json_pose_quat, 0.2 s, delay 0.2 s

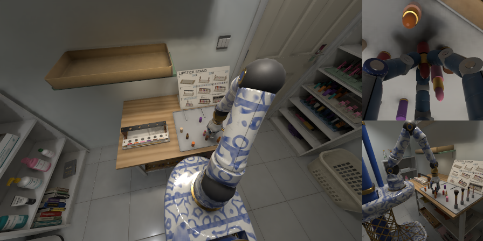R 380 -153 54, 1 -1 -100, 0 100 -1, 10, tips 0 -11 146, 13 7 146, -11 7 146. Base. Head -11 54. Camera 12 136 770, 58 -12 -80, -20 -98 0
{"arm": {"position": [0.380, -0.153, 0.054], "rotation": [0.005, -0.001, 1.000, -0.003], "gripper": 0.010, "thumb": [0.000, -0.011, 0.146], "index": [0.013, 0.007, 0.146], "middle": [-0.011, 0.007, 0.146]}, "base": [0.000, 0.000, 0.000], "head": [-0.199, 0.934]}

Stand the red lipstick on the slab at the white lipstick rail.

{"arm": {"position": [0.380, -0.143, 0.097], "gripper": 0.000, "thumb": [0.000, -0.002, 0.142], "index": [0.001, 0.001, 0.140], "middle": [0.000, 0.000, 0.139]}, "head": [-0.197, 0.934]}
